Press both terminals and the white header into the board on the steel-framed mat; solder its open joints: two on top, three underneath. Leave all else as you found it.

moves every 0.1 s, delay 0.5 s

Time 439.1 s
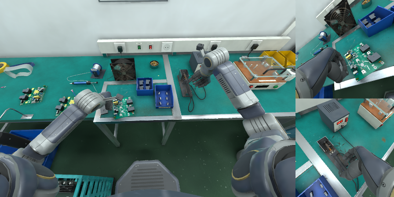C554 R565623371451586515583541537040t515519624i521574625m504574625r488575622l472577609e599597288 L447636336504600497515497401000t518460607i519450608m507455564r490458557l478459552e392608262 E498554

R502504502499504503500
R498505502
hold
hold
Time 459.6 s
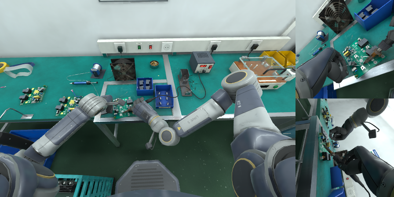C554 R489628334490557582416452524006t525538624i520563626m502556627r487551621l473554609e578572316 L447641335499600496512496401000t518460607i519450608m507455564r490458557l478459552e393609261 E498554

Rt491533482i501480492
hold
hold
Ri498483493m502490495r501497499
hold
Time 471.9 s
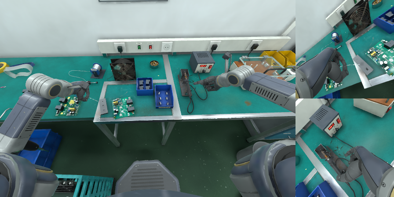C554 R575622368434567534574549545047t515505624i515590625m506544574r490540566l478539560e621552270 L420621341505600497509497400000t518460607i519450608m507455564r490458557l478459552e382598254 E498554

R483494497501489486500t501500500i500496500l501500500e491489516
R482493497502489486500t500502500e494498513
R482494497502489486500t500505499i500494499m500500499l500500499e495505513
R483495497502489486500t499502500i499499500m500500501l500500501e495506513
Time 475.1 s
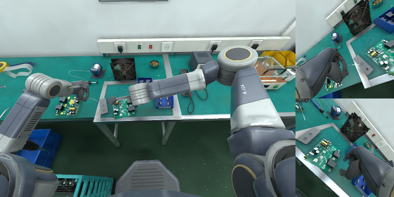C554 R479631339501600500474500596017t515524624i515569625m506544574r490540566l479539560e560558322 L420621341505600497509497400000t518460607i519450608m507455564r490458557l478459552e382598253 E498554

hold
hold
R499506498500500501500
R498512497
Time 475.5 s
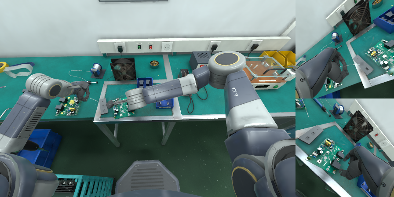C554 R477635339501600500474500597017t515524624i515569625m506544574r490540566l479539560e559560322 L420621341505600497509497400000t518460607i519450608m507455564r490458557l478459552e382598253 E498554

R499514497e496507500
R500514498e496505500
R501512499
R501509499
R501505499
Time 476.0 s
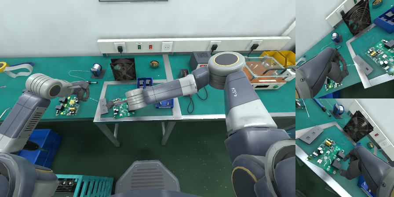C554 R476637339500600500474500597017t515524624i515569625m506544574r490540566l479539560e558562322 L420621341505600497509497400000t518460607i519450608m507455564r490458557l478459552e382598254 E498554

hold
hold
Rt501504500i500496500
hold
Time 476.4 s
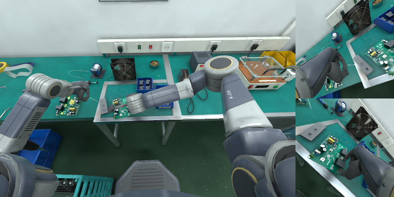C554 R476643338500600500474500597017t515524624i515569625m506544574r490540566l479539560e557564322 L420621341505600497509497400000t518460607i519450608m507455564r490458557l478459552e382598253 E498554

Rt500504500i500496500
hold
Rt501511497i502489497m500500497r500501498l500500498
Rt502518495i503482494r500500497l501500497
Rt502518495i503481494m500500497r500500497
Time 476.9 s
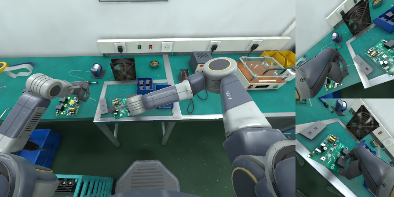C554 R476644338500600500474500597015t515525624i515568625m506544574r490540566l479539560e557565322 L420621341505600497509497400000t518460607i519450608m507455564r490458557l478459552e382598253 E498554

R500500499t502518495i502481494m500500497r500500497l501501497
Rt502519494m500500497r500500497
Rm500500497r500500497l500500498
Rm500500497r500500497l500500498
hold
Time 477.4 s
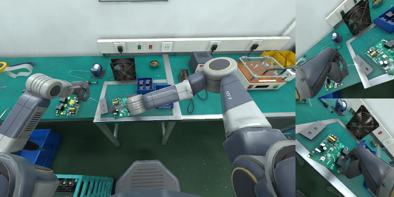C554 R476644338500600500474500597009t515530623i516564625m506544571r490540563l479539557e557565322 L420621341505600497509497400000t518460607i519450608m507455564r490458557l478459552e382598253 E498554

R501498499m500500497r500501497l500501498
R501493499
R501492499m500500497l500501498
hold
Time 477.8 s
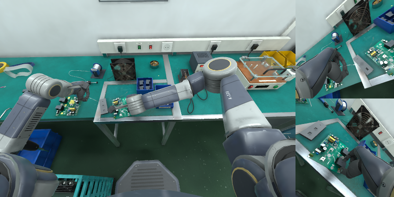C554 R476644338500600500474500597009t514530624i515564625m507544568r490540560l479540554e557565322 L420621341505600497509497400000t518460607i519450608m507455564r490458557l478459552e382598253 E498554

Ri503483494m500501498r499501499l500501499
R501498500
hold
R501493499r500502499
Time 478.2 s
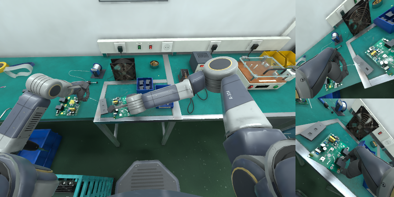C554 R476642338500600500474500596008t514530624i515563625m507544564r490541557l478541552e557564322 L420621341505600497509496400000t518460607i519450608m507455564r490458557l478459552e382598253 E498554

R501484499
R500479499502497499500e502485501
R500479498504492498500e502482501
R500484497506488496500
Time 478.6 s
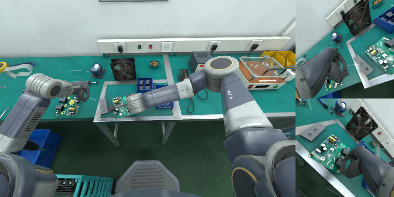C554 R476642338500600500474500597008t514530624i515563625m507545563r490542556l478542551e557564322 L420621341505600497509497400000t518460607i519450608m507455564r490458557l478459552e382598253 E498554

R500489498507486495500
R500491498508484495500
R501493497508484495500
R501493497508484495500e500487499
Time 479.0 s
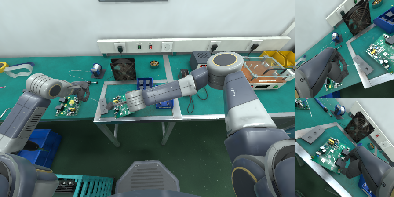C554 R476634338501600503468498595008t515531624i515563625m507545562r490543556l478542551e558558322 L420620341505600497509497400000t518460607i519450608m507455564r490458557l478459552e382597254 E498554

R500493496507484495500e501485499
R500493496507484495500e503486499
R501493497508484495500
R501492498508484495500
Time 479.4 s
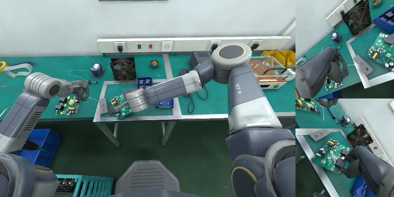C554 R476629338508599515447491585008t515531623i516563625m507545562r490543556l478542551e559553322 L420620341505600497509496400000t518460607i519450608m507455564r490458557l478459552e382597254 E498554

R501493497508484495500
R501493497508484495500
R500493497508484495500e502486497
R501493497507484495500
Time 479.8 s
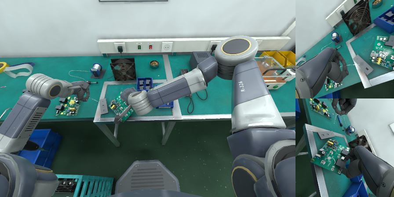C554 R476628337510595528428488568007t514531623i516563625m507545562r490543556l478542551e560548322 L420621341505600497509496400000t518460607i519450608m507455564r490458557l478459552e382598253 E498554

R501493497507484495500
R501493497508484495500
R501493497508484495500
R502493497508484495500e502484495
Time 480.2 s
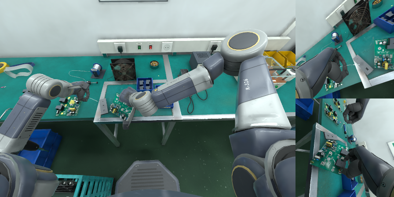C554 R476625337510590542412488547007t513532623i516563625m507545562r490543556l478542551e561543321 L420621341505600497509496400000t518460607i519450608m507455564r490458557l478459552e382598253 E498554

R502494497507484495500e501484494
R501494497509486495500e501489496
R501494497512488496500e502498499
R501495496514491497500t505518494e501508502
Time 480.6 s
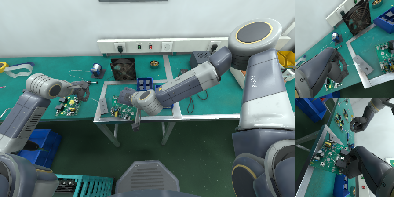C554 R475622337505584554403492523007t513532623i516563625m507545562r490543556l478542551e563537319 L420621341505600497509497400000t518460607i519450608m507455564r490458557l478459552e382598253 E498554

R502498496517496499500e498518506
R502499495518499500500
R501499495518500501500
R500500496519500501500
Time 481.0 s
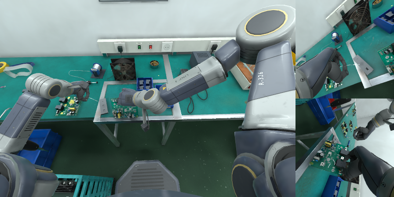C554 R475619336499575566400498500007t513532623i516563625m507545562r490543556l478542551e563532317 L420621341505600497509497400000t518460607i519450608m507455564r490458557l478459552e382598254 E498554

R501500496519500501500
R501500496519500502500e493534505
R501500496519500502500e495539503
R501500496519500501500e498538501
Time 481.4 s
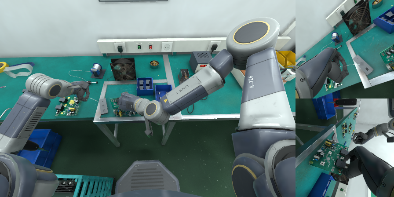C554 R476618335497555583400500496007t514532623i516563625m507545562r490543556l478542551e561541320 L420621341505600497509496400000t518460607i519450608m507455564r490458557l478459552e382598253 E498554

R501499496519500501500e498535499
R501500497519500501500e499536496
R501503498519500501500e503537494
R501505499519500501500e501536492
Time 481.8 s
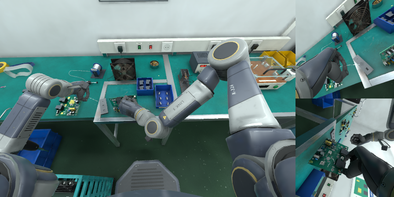C554 R476617334496530595400499496007t514532623i516563625m507545562r490543556l478542551e557555322 L420621341505600497509497400000t518460607i519450608m507455564r490458557l478459552e382598253 E498554

R501507499519500501500e501533491
R500509500519500501500e503534489
R501510500519500501500e506535486
R501510500519500501500t505518494e506532486
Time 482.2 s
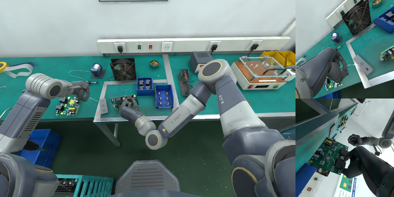C554 R476617334496505600400500496007t514532623i516563625m507545562r490543556l478542551e556567322 L420621341505600497509497400000t518460607i519450608m507455564r490458557l478459552e382598254 E498554

R501509500518500501500e503527486
R501508500516500501500e502522487
R500506500513499501500e503519488
R500507497509499501500e504518488
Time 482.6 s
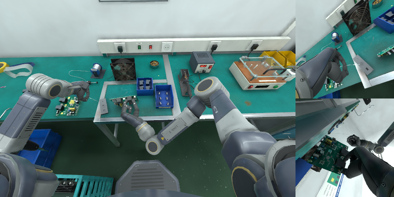C554 R476620334497473596400500496007t514532623i516563625m507545562r490543556l478542551e558587316 L420621341505600497509496400000t518460607i519450608m507455564r490458557l478459552e382598253 E498554

R501509492505500501500e502517489
R502511488503500500500e499513491
R502511487501500500500t504520494i503482494
R501512487499500500500t501517494i502485494
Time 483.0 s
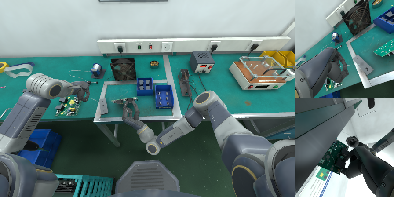C554 R476623334497451587400500496007t515531623i516563625m507545562r490543556l478542551e559597310 L420621341505600497509497400000t518460607i519450608m507455564r490458557l478459552e382598253 E498554

R500513488497500500500i502485495
R501513490494500500500t501519493
R501513494489500499500i503485494
R501514496485500499500
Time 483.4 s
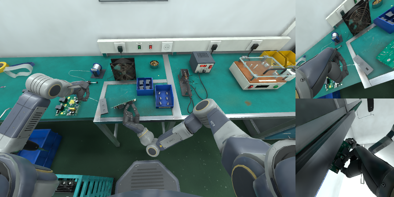C554 R476627330497447584400500496002t517534623i517558624m507545562r490543556l478542551e559603306 L420621341505600497509497400000t518460607i519450608m507455564r490458557l478459552e382598254 E498554

R501516497483500499500t502520493i502484494
R501516498482500499500
R500516498482500499500
R500514498483500499500
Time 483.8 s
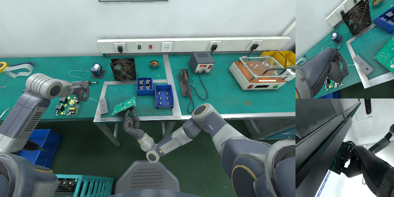C554 R476634326497455589400500496002t515534624i517556624m507545562r490543556l478542551e559606304 L420621341505600497509497400000t518460607i519450608m507455564r490458557l478459552e382598254 E498554

R501510498485500500500
R501507499486500500500
R501505499487499499500
R501503499489499499500
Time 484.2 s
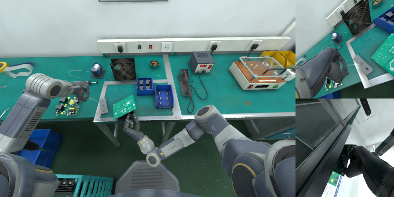C554 R476642325497480598400500496001t513534624i516555624m507545562r490543556l478542551e562607302 L420621341505600497509497400000t518460607i519450608m507455564r490458557l478459552e382598254 E498554

R500502499491500500500
R500501500494500500500
hold
Rt501514495i502488495
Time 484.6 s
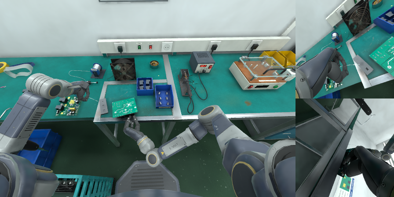C554 R476647325496502600400500496000t515535624i516556624m507545562r490543556l478542551e566606303 L420621341505600497509497400000t518460607i519450608m507455564r490458557l478459552e382598254 E498554

Rt500496503i499506503m499499512r500497510l501497509
Rt500498503i499504503
Rt500485502i498516502m500500509r500498508
Rt500484500i499518500r500500502l500500502
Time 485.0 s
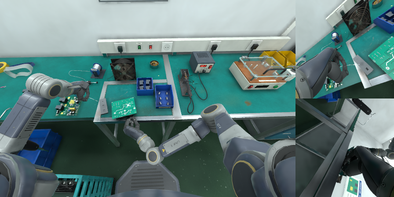C554 R476648325496511599400500496000t515541622i517551622m507545562r490543556l478542551e568605303 L420621341505600497509497400000t518460607i519450608m507455564r490458557l478459552e382598254 E498554

Ri499519500r500500501
Ri499514499
Rt500498500
hold
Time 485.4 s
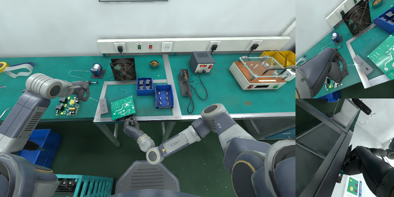C554 R476648325496511599400500496000t515536625i516557625m506544574r490540565l479539559e568605303 L420621341505600497509497400000t518460607i519450608m507455564r490458557l478459552e382598254 E498554

Ri499500500
Ri500498501
Ri500497501
Ri500496501
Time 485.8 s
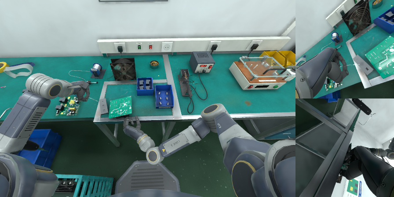C554 R476648325496511599400500496022t515523624i515576624m506544574r490540566l478539560e568605303 L420621341505600497509497400000t518460607i519450608m507455564r490458557l478459552e382598254 E498554

Ri500496500
Ri500496500
Ri500497500
Ri500497500
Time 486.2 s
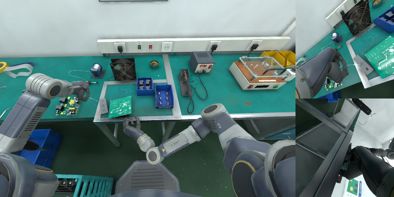C554 R476648325496511599400500496022t515523624i515575625m506544574r490540566l478539560e568605303 L420621341505600497509497400000t518460607i519450608m507455564r490458557l478459552e382598254 E498554

R501499496
R502499489
R502498484
R501497483i499500500
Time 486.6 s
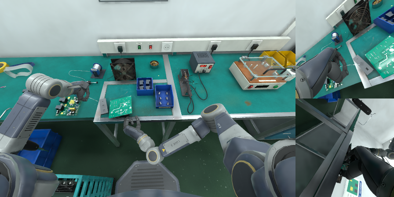C554 R476648325496511599400500496019t515523624i515571625m507544574r490540566l478539560e568605303 L420621341505600497509497400000t518460607i519450608m507455564r490458557l478459552e382598254 E498554

R502494484498501500500i500501500
R504489488494501500500i500501500e504496502
R506483493489500500500
R507478498486500499500
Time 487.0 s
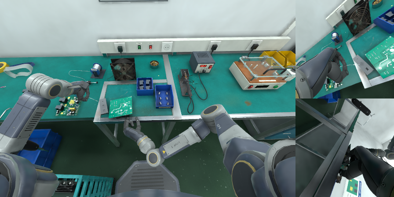C554 R476647321496511599400500496018t515523624i515569625m507544574r490540566l478539560e567606302 L420621341505600497509496400000t518460607i519450608m507455564r490458557l478459552e382598254 E498554

R508474499483500499500
R509472499482500499500
R508472499483500500500
R508473500483500500500
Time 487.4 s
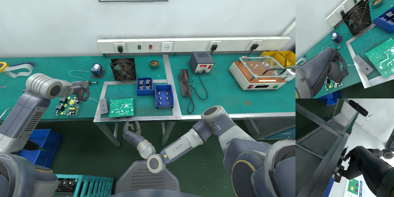C554 R477644316496517598400499496019t515523624i515570625m507544574r490540566l478539560e568606302 L420621341505600497509497400000t518460607i519450608m507455564r490458557l478459552e382598254 E498554

R508476500484500499500
R506479499486500499500
R505483499489500500500
R504488499492500500500
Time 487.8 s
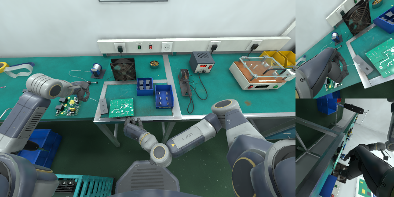C554 R481633316496544590400500496019t515523624i515570625m507544574r490540566l478539560e578597305 L420621341505600497509497400000t518460607i519450608m507455564r490458557l478459552e382598254 E498554

R503493499495501500500
hold
R501499499500500500500
hold
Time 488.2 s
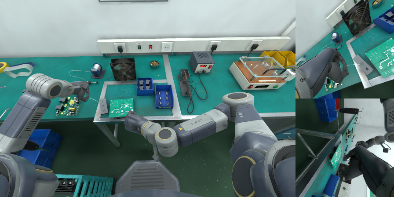C554 R483625315497561579400500496019t515523624i515570625m507544574r490540566l478539560e582590307 L420621341505600497509497400000t518460607i519450608m507455564r490458557l478459552e382598254 E498554

hold
Rt500499500i500502500m500500501
Rt500492502i500511502m499500511r500499505l501500501
Rt500479502i502523502m498514535r499501525l501497513
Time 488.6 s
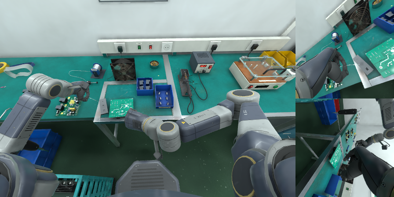C554 R484623315497566575400499496019t515523624i515570625m507544574r490540566l478539560e583587308 L420621341505600497509497400000t518460607i519450608m507455564r490458557l478459552e382598254 E498554

R500500499t500471499i502528499m497537546r497527550l499509537
Rt500474497i502522497m498557537r497560548l493542546
Ri504512497m500543516r499558527l491562528
Rm501525501r500534506l495551506
Rm500512499r500515498
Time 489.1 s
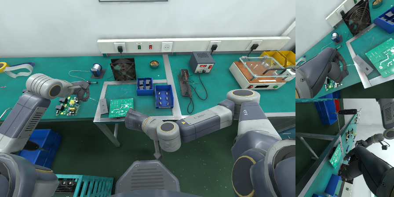C554 R484623315497566575400499496035t515514626i516583628m506544589r490538575l479537564e583587308 L420621341505600497509497400000t518460607i519450608m507455564r490458557l478459552e382598254 E498554

Rr500509499l501509496
Ri501500500l500506497
R502499501499501501500t500511501i501494501m500491500r500494499l500497501
R503497504497503502500t500516501i500488501m500488500r500488500l500494503
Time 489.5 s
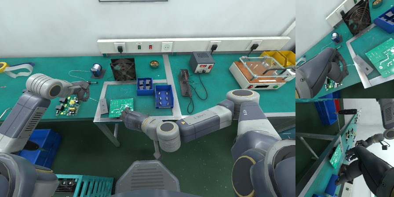C554 R484623315497566575400499496096t515489623i519605624m504598626r487595623l472587609e583587308 L420621341505600497509497400000t518460607i519450608m507455564r490458557l478459552e382598254 E498554

R506494508494506504500t500514501i500489501m500488500r500489500
R508492513492509506500t500512500i500492499m500488500r500488500l500494503e513497495
R510490516490510508500t500513500i500492499m500488500r500489500l500488503e515496492
R511490518489511508500t500513500i500491500m500488500r500489500l500484503e516497491
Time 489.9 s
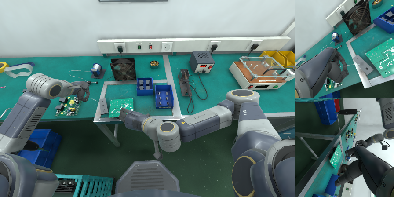C554 R484623315497566575400499497096t515491624i521603625m504604625r488604622l472602603e584587308 L420621341505600497509497400000t518460607i519450608m507455564r490458557l478459552e382598254 E498554

R511490518488512508500t500510500i500489500m500488500r500488500l500490501e514498492 L503499499
R511490517488512509500t500502500i500489500m500495500r500494500l500495500e513498492 L507500498
R511490517488512509500t500502500i500496500m500495500r500495500l500496500e512499491 L510501497
R511490518489512508500t500498500i500499500m500499500r500497500l500496500 L511501497500500501500
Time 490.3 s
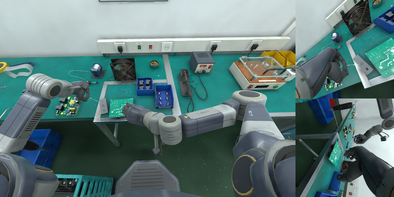C554 R486620320499573569401492507068t515507625i521591626m504589625r488590622l472594607e586586306 L420621341505600497509497400000t518460607i519450608m507455564r490458557l478459552e382598254 E498554

R511490518489511508500t500504499i500498499m500497499 L512501497
R512490518489511508500t500501500i500498500m500498500 L512502497500501501500
R512490518489512508500t500505500i500497500m500498500 L511501497500501502500
R511491518488512508500t500500501i500499500 L512501497
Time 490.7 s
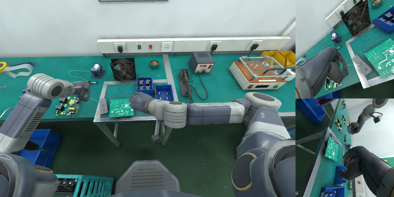C554 R492616328500585552406482530045t515517625i521577626m504577625r488578622l472580609e594585301 L422621341505600497509496400000t518460607i519450608m507455564r490458557l478459552e383598254 E498554

R512491518488512509500i500499500 L512501497
R512491517489512508500t500499500 L511501497500500501500
R513491516490513507500m500501500e504499498 L511501497
R515492516492514507500e502498498 L512501497500501501500
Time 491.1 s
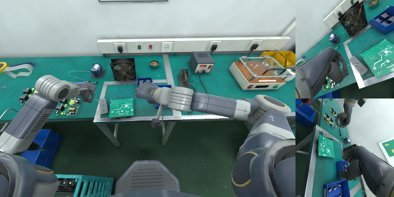C554 R496612336497593537416477549040t515520624i521576625m504574625r488575622l472577609e597585298 L427622340503600497508497400000t518460607i519450608m507455564r490458557l478459552e384599256 E498554

R516495514494516505500 L512501496
R518497511496517503500 L512501497500500501500
R518498509498518502500 L511501497500500501500e501498508
R519499508499519501500 L511501497
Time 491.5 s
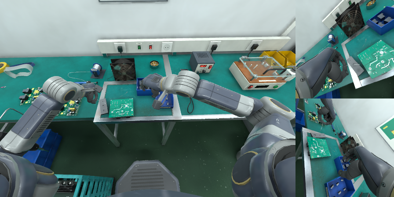C554 R500609342491597523427478565040t515520625i521575625m504574625r488575622l472577609e598586297 L431623339502600497508497400000t518460607i519450608m507455564r490458557l478459552e384600258 E498554

R519499507500519500500 L511502497500501501500
R519499507500518499500 L511502497500501502500
R519499507500518499500e497498504 L511501497
R518500507499518500500e497498505 L512501497
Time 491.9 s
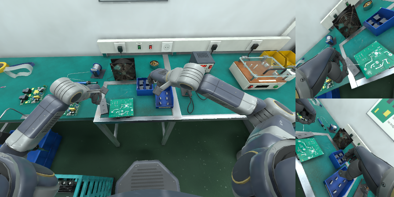C554 R509607348489598517450480584040t515520625i521575625m504575625r488575622l472577609e600586295 L437623338500600497508497400000t518460607i519450608m507455564r490458557l478459552e385600262 E498554

R518500507499518500500e495499505 L512501497500500501500
R519499507500519499500e494499506 L511501497
R519499507500519499500e494499506 L511501497500501501500
R518500507500518500500e494499506 L511502496
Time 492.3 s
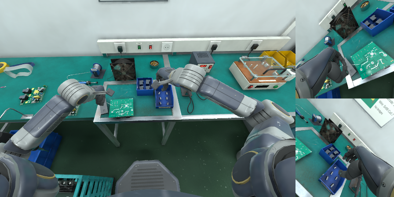C554 R517607352494598519476480595040t515520625i521575625m504575625r488575622l472577609e599587296 L441624337498600497507497400000t518460607i519450608m507455564r490458557l478459552e387600265 E498554

R518500507499518500500 L511503497500500501500
R519499508499518499500 L510503498
R519499508500518500500 L509504498500500501500
R519500507500518500500 L508505498
